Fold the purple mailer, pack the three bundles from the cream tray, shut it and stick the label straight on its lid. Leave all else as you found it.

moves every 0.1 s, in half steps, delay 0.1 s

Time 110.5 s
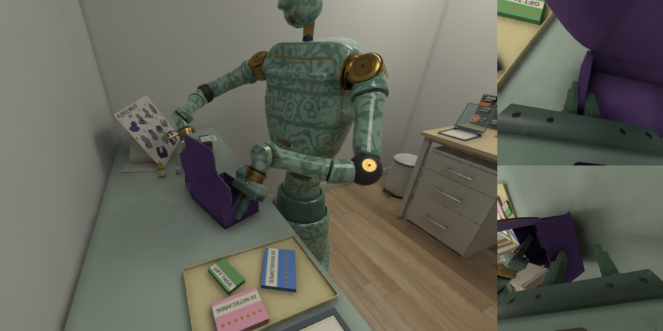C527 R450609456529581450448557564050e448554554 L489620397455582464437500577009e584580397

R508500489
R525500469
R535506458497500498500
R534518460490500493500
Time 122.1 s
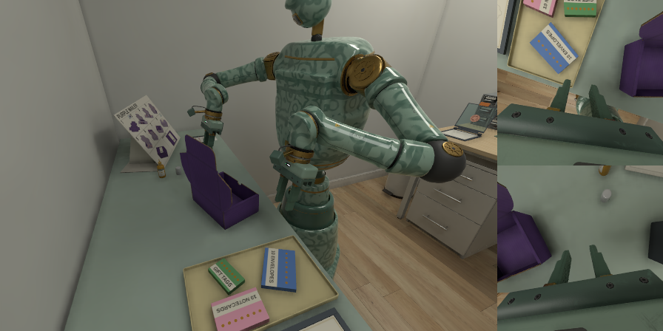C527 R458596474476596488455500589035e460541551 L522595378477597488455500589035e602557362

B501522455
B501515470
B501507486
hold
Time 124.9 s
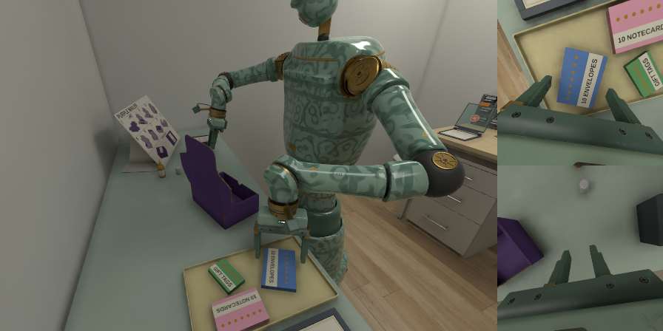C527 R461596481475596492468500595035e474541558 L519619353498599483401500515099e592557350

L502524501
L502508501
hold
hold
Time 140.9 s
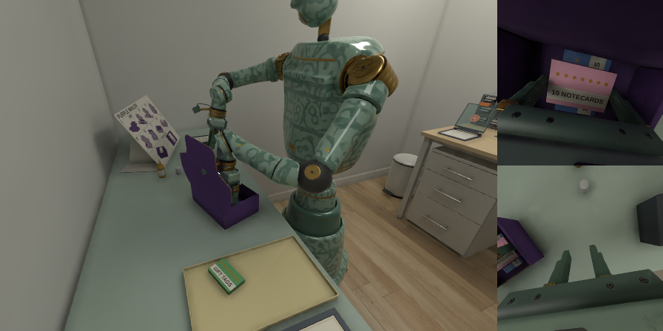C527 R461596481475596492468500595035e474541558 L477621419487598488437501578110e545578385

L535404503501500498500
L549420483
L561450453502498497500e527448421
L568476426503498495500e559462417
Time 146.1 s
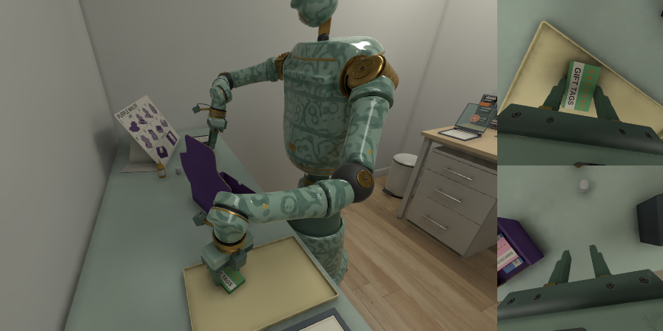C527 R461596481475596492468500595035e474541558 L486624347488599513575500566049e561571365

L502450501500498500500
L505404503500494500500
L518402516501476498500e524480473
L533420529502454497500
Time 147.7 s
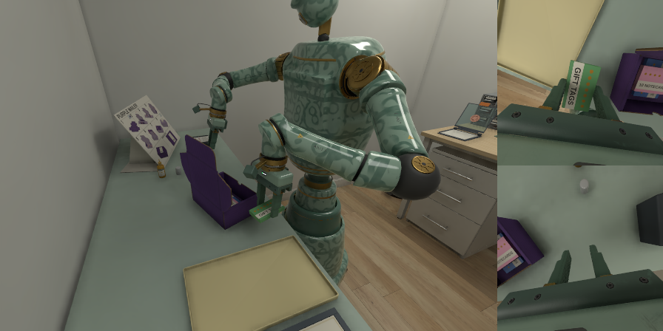C527 R461596481475596492468500595035e474541558 L512600381492599493440500580049e580560352

L428504586499498504500e400528547
L427504585499500504500e406522553
L428504586497500505500e408518560
L428504586497500505500e413514566
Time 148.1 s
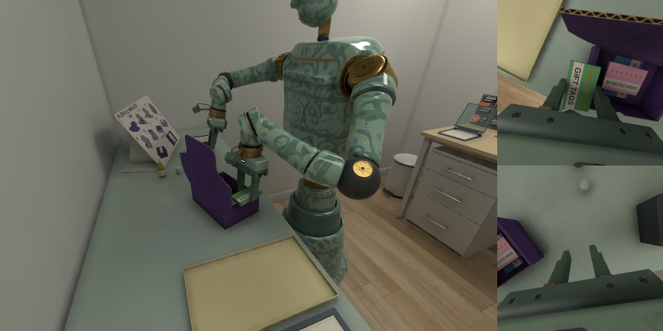C527 R461596481475596492468500595035e474541558 L497601400490599491436501577049e558565362

L427504585498500506500e422512572
L431504579e433510573
L461502548499502504500
L490500515
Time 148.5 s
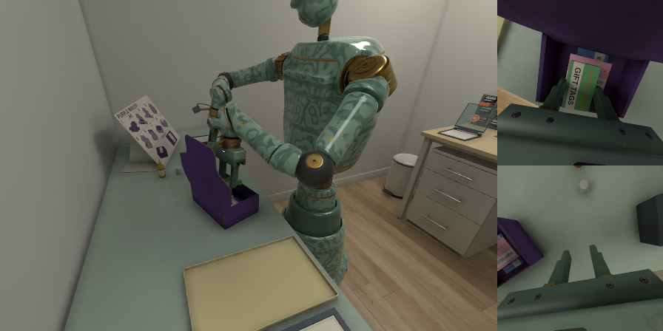C527 R461596481475596492468500595035e474541558 L481602419488599489436501577049e540567378

hold
hold
hold
hold
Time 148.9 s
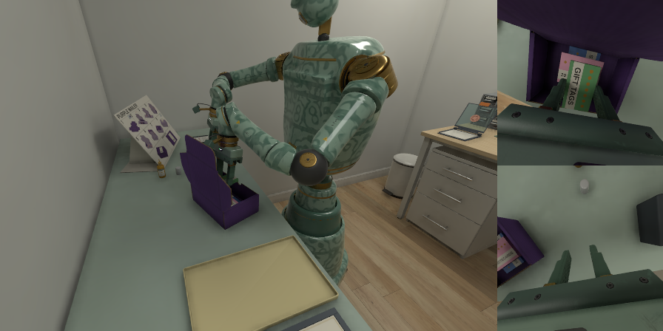C527 R461596481475596492468500595035e474541558 L480602421486598489437500577049e539568379

L493524495
L487548488
L488556489
L492554494
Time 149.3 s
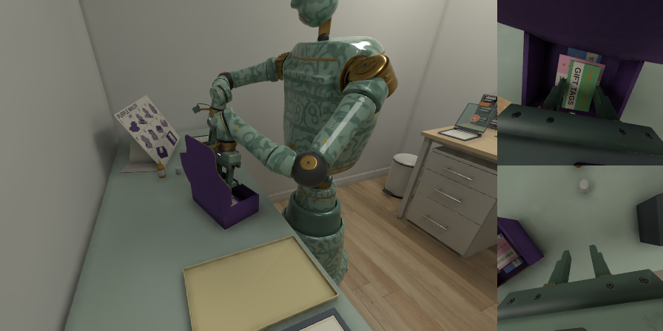C527 R461596481475596492468500595035e474541558 L478608420487599489437500577049e540571381

L497544498
L500530497
L501514498
hold
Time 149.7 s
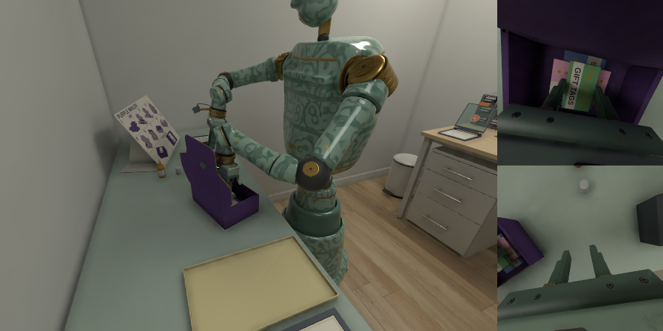C527 R461596481475596492468500595035e474541558 L477617419486598489437500577049e543576384

hold
hold
L500500500500500500519
hold
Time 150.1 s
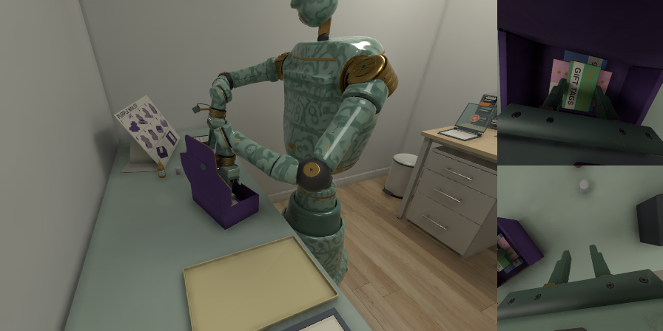C527 R461596481475596492468500595035e474541558 L477618419486598489437500577050e543576384

hold
hold
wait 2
L509464504
L520430510
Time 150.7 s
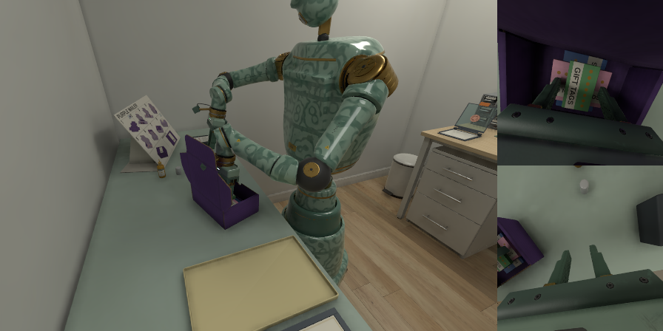C527 R461596481475596492468500595035e474541558 L477617419486598489437500577068e543576384

L532424513499500502500
L541428515496500502500
L547430514496500502500e478430452
L544436514e475414450
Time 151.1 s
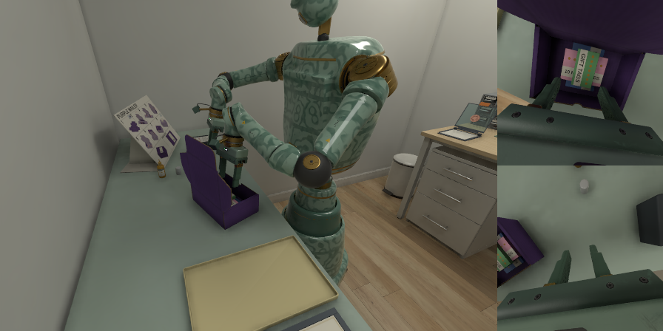C527 R461596481475596492468500595035e474541558 L485601422484598487437499578068e541569378

L529462508e482440470
L512486501
hold
L500498500500500500500
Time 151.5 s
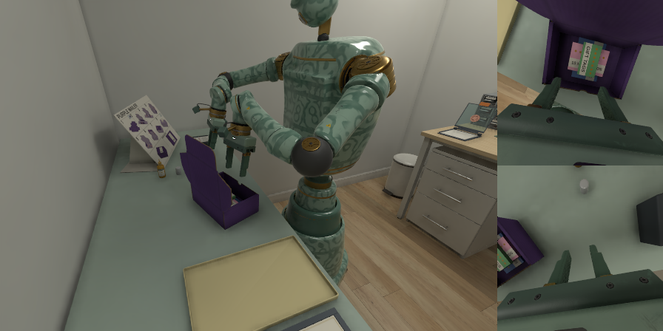C527 R461596481475596492468500595035e474541558 L490594423484598487437500577068e537557371

hold
B500500501
B497498510
B492494526
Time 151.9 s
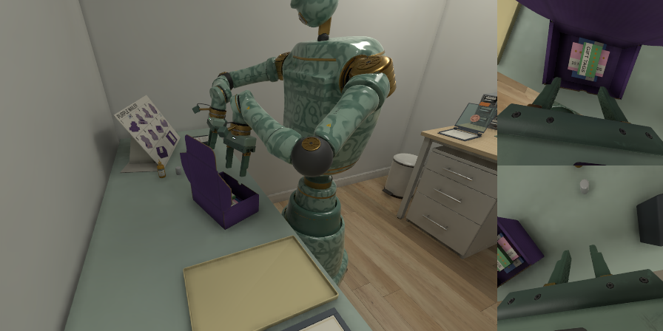C527 R461596481475596491467500595035e474541558 L490594423484598487436500577068e537557371

B488490542
B484488554
B483486560
B483486559
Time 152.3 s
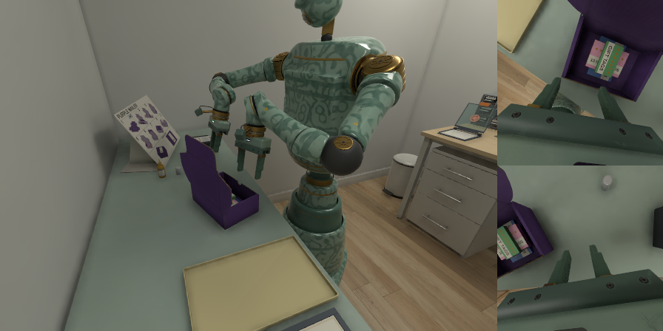C527 R466596471476596488455500589035e469541550 L503594417486598485426500568068e554557372

B485488552
B489491539
B493495523
hold
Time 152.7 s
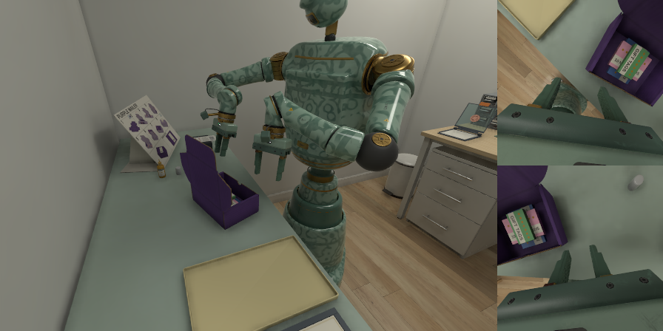C527 R473596461478596485443500582035e463541539 L517594413488598483417500556068e576557376

hold
L500500500
hold
hold
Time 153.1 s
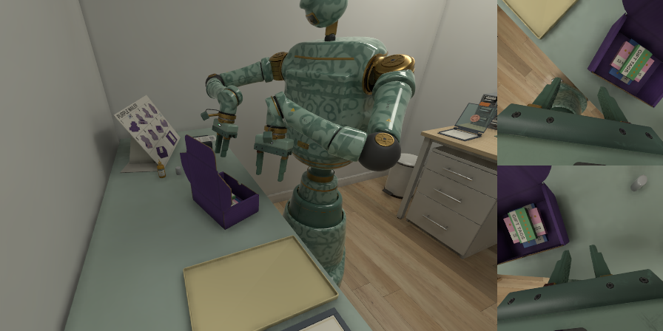C527 R473596461478596485442500581035e463541538 L517594413488598483417500556068e578557377

R490480493507470500496 L494484488501530496462
R480460486514440498500 L489470475499560492500
R477454484517430497500 L488466469500568490500e505498496
R476454485517430497500 L487466471500568490500
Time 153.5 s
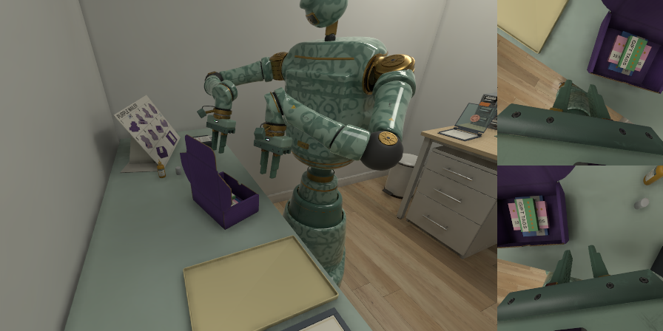C527 R470590459484598486421496561031e463539537 L516590409488598486437503578030e578556376

R476456483514430498500 L487466471500568490500e499482492
R471458479511428498500 L485466470500570490500e497476490
R462460470508428496500 L482466467500570493500e494476491
R458464460503428495500 L474468467501570496500e491484496
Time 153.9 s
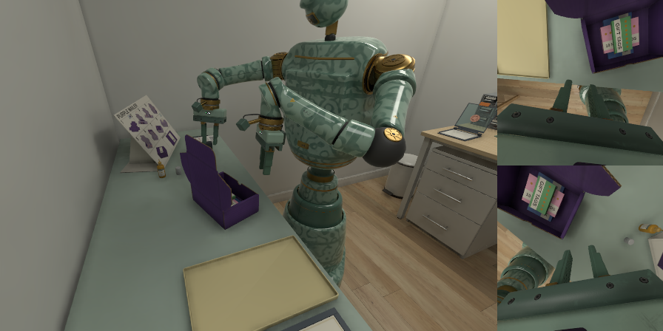C527 R464581454493599489401494510031e462534533 L512582403490599492486506599030e578553375

R448472448496430492500 L467472464504570498500e486490502
R438476439491432489500 L459474461507568500500e483494507
R436482435487436488500 L449478458508564506500
R436486435484440488500 L441482455510560510500e466502523
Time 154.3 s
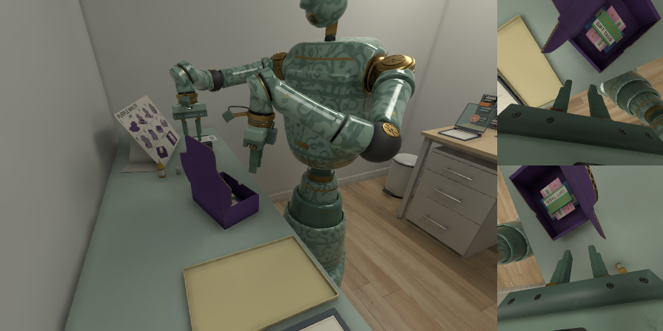C527 R451574442508599485410501457031e463535521 L504576394489599502538503592030e575550375

R455492456487460491500 L431484453513560512500e452494529
R486498482494484498500 L421484448517562514500
R498500499 L446492466513544512500
L480498490505518506500
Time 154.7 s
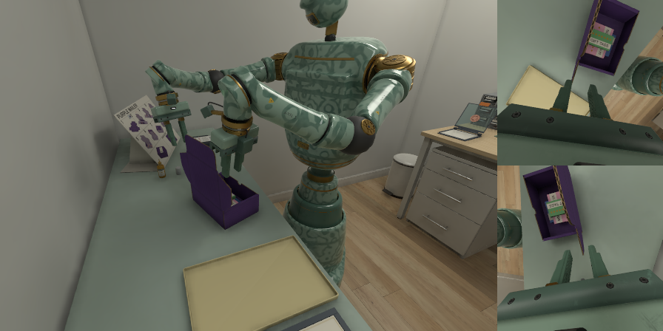C527 R444573434518597481423502436031e467534507 L488572383486597520575497566030e564548382

hold
hold
hold
hold
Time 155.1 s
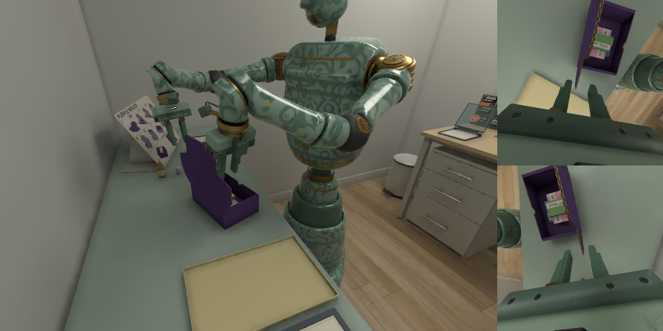C527 R444573434517597481423501436031e467534508 L487572383485596522577498563030e561547384

R508528496 L495526504
R514554490 L491554509
R514560488 L491562513
R510550490 L492552511
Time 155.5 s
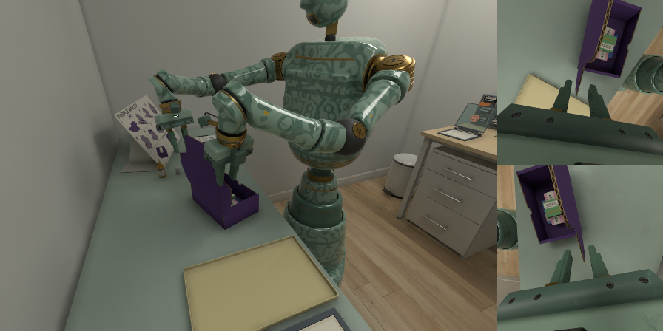C527 R445581433517597481423502437031e468538507 L485580384485596522577498563030e561551386

R508528496 L498528506
hold
R502500501500500500500 L502498501
hold
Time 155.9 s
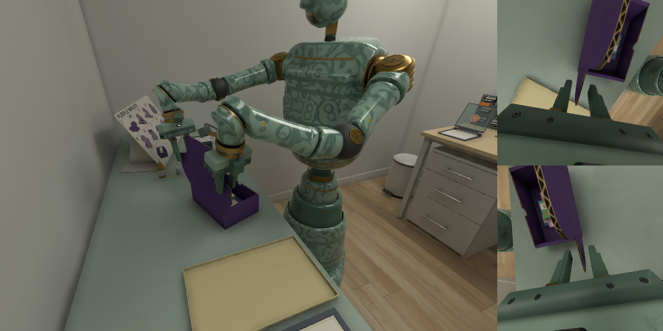C527 R447586432517597481423502437031e469542507 L485586385485596521577498563030e561554388

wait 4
R502498501
hold
L502498501
hold
hold
R502498501500500500497 L502498501500500500497
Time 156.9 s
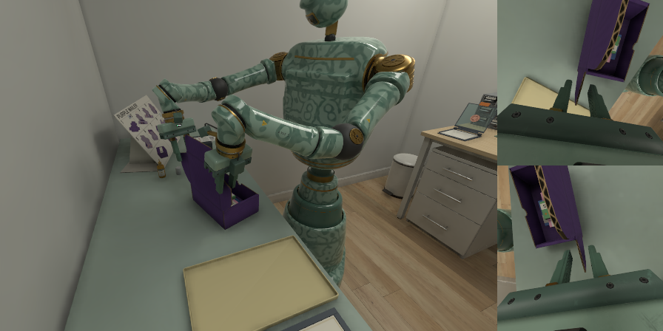C527 R447586432518597481423502437031e469542507 L485586385485596521577498563030e561555388

hold
R500498500500500500497 L500498500500500500497
hold
R502500501500500500497 L502500501500500500497
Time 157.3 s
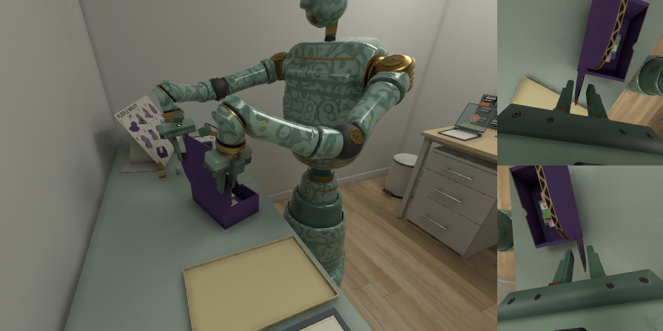C527 R447586432518597481423502437025e469541507 L485585385485596521577498563024e561554388

R502500501 L502500501
R502498501500500500497 L502498501500500500497
hold
R500500500500500500497 L500498500500500500497
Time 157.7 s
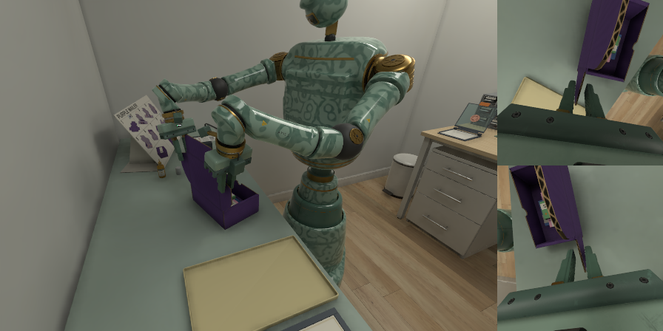C527 R447586432518597481423502437019e469542507 L485585385485596521577498563018e561554388

R500500500
R502498501500500500497 L502500501500500500497
R502498501 L502500501
R502498501500500500497 L502498501500500500497
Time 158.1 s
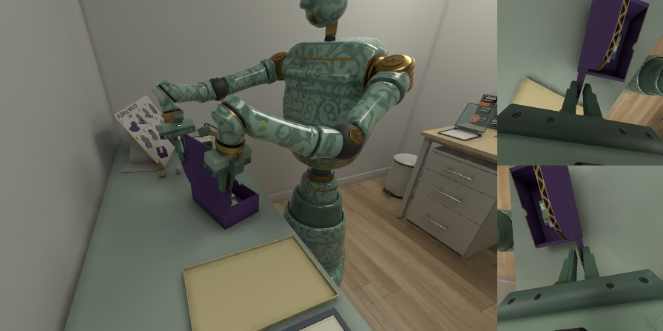C527 R447586432518597481423502437013e469541507 L485585385485596521577498563012e561554388

L500498500
R500500500500500500497 L500498500500500500497
hold
R502498501500500500497
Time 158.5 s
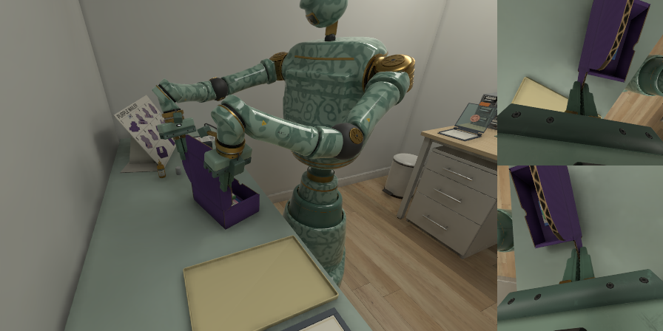C527 R447586432518597481423502437003e469541506 L485585385485596521577498563002e561554388

R502498501
hold
R502498501499500502507
R503498502499514502500 L505500503498486499500
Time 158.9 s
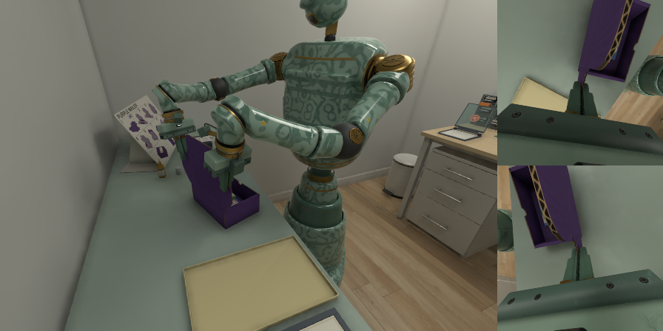C527 R447586432518597481423502437002e469541506 L485585385485596521577498563002e561554388

R508498506500538500500 L509498509498462499500
R516498509499554502500 L511498513497446500500e526526494
R519500508498560503507 L512500514497440500500e528528495
R520500507496562502500 L512498518498438503500e526524494
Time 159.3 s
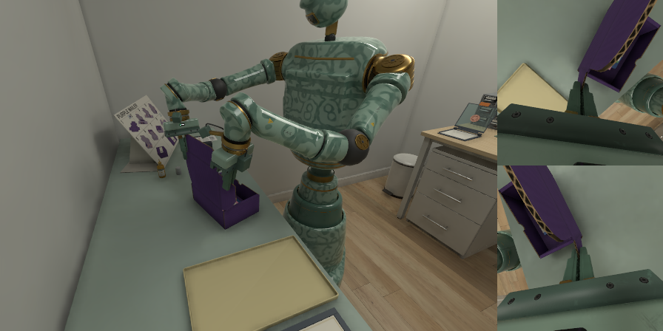C527 R449586433510597476407500463003e467543512 L486585387479597514554500584002e565558387

R521500505496562502500 L509500519498436503500e521518495
R522500504496562502500 L506500519499436502500e513512499
R522500501497562500500 L506500519499438502500e506510502
R520500500496562502500 L503500520499438504500e504508505
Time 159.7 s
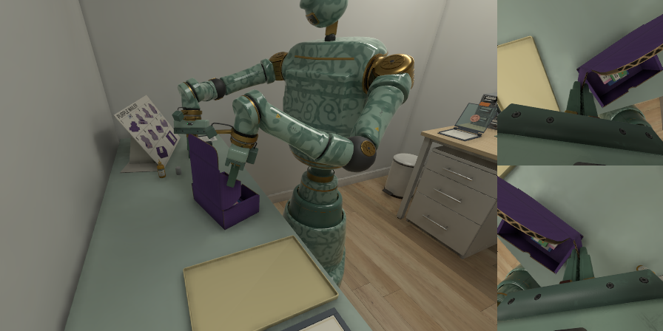C527 R453586434495596472401498511003e465544520 L488586391472596500508502600003e570562386

R521502498493562503500 L502502521499436509500e500508507
R521502498492562504500 L501500523499438509500e496508509
R522502496490562503500 L499502522499438509500e488508513
R521504495488562503500 L498502520496438512500e488508516
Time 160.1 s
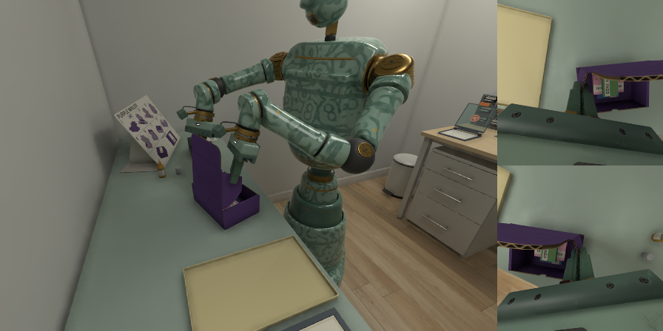C527 R457587434479594474418498557003e465543520 L489586395470594485460502592003e570564387

R521504495485560507500 L499504522497442515500e490512520
R523510502480544515500 L508510523488456523500e510526517
R525520513472518529500 L518518523476480534500
R529528521466502540500 L525526523466496540500
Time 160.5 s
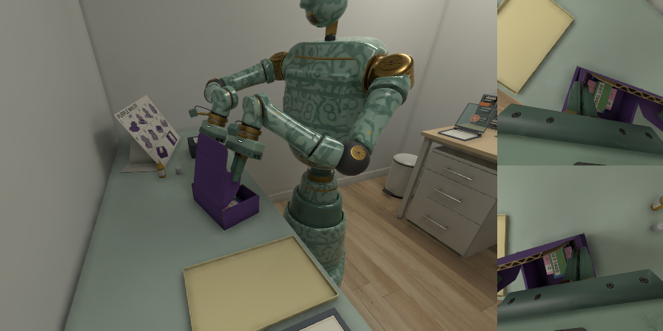C527 R462589434460587471445502583003e466544519 L490588400464587466429498570003e569568391

R530534524464500543500 L528532523462502542500
R526540521464498543507 L525536520461504544500
R522544518466496544500 L523540516460504542500e553520491
R520544514466496544500 L520542514459504540500e538514495
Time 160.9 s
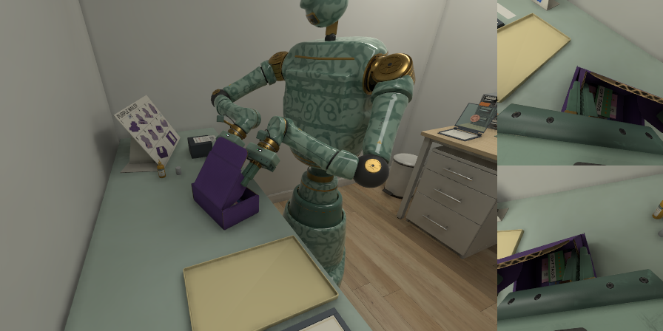C527 R468596439435557451443506582003e469557529 L495595404439558446431493572003e584577390

R516546512467496543500 L515542510462504539500e525516506
R510526507487494525500 L507522505477504518500e512506501
R499490502517492493500 L498488496504506481500e495486487
R494474498527492480500 L493472493515506469500
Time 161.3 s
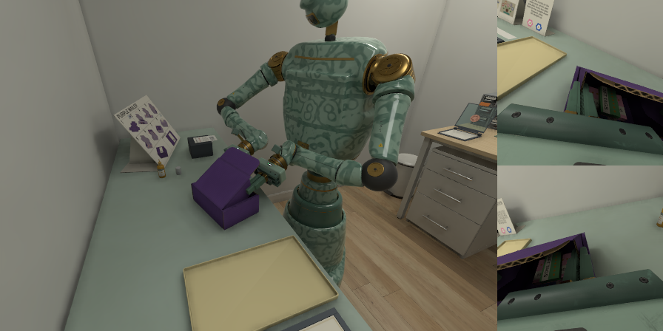C527 R470602441426534442440504580003e475567532 L498602406428534439434495575003e590580390

R497484498515494489500 L495482497508504481500
L498492499
hold
hold
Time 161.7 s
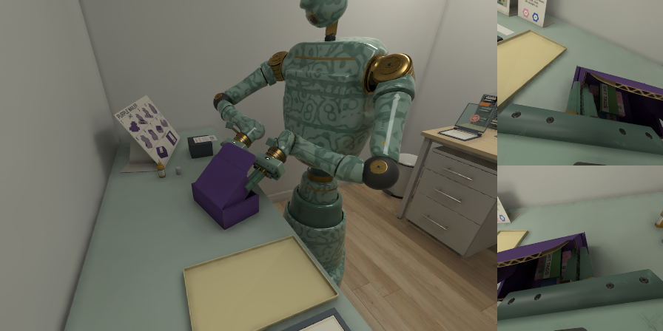C527 R469599441431546444438502578003e471561533 L498599405431545444436498577002e589577387

R501498498503496502528 L498494499498502496528
R500496500506494502500 L500492497497504493500
R505488506507496500500 L508486503500502493500
R516482516504498498500 L520480514
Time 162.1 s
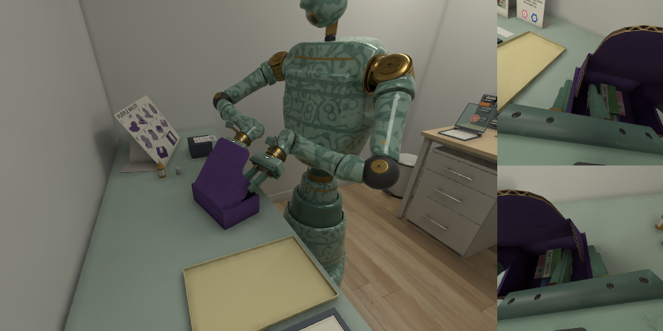C527 R469599441432547444436499577031e471561533 L498598405431547444437501578030e589576387

R532470531502500497500 L535470527502500497500
R543462536e503506512 L543462536502500497500e510518517
R528474523503500500500 L530474524
R507492507 L508490506
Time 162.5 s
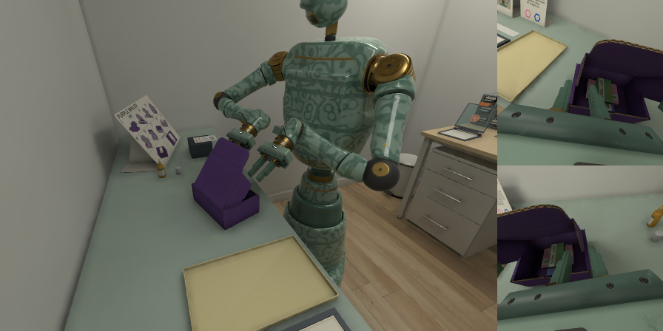C527 R477592447434550444435499576031e471561536 L505591411432550446438501578030e591579389

hold
R500500500
hold
hold
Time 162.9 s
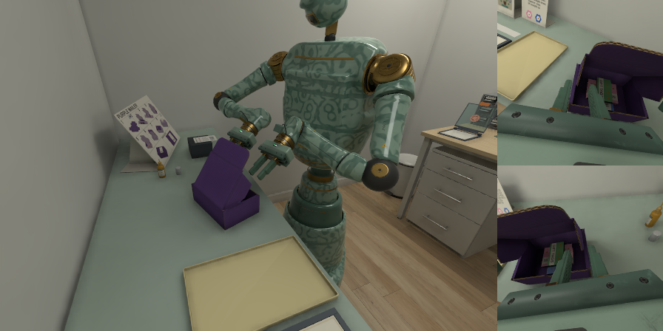C527 R477592447434550444435499576031e471561536 L505591411433550445438501578030e591580390

L500500503
L500502503
hold
hold
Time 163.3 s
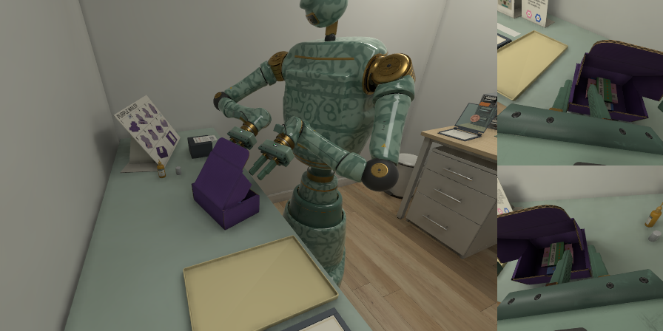C527 R477592447434550444435498576031e471561536 L505591412433550445438501578030e591580390

hold
R474502526503480500540 L514496480525512493500
R451502548508458499540 L526492464551522487500
R454502536517446497540 L526486464563520488500
R466506513524440497518 L523484472566514491500
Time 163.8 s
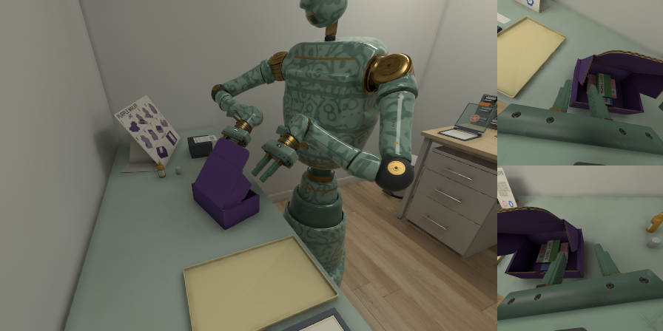C527 R471593452443552437425496566067e467551548 L508591408432562461444489582030e598574381

R472508495527438497500e487410532 L515482479565506495500e562434451
R475508490530436497500 L509478484567498496500e550446465
R478506489530438497500 L506476492565494495500
R481504489528442498500 L503476495561492497500
